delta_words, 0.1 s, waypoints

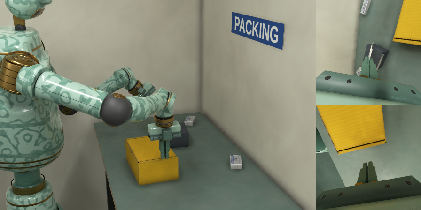R 10 648 1359, 0 100 0, 96 0 27, 4. L -10 587 1713, 70 71 11, -70 70 -11, 0. Base. Camera 782, -1 32 95, 100 2 0

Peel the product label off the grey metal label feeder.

R right 1 up 8 tipaway 0 open 3 L left 9 up 2 near 36 cw 3 B500500500
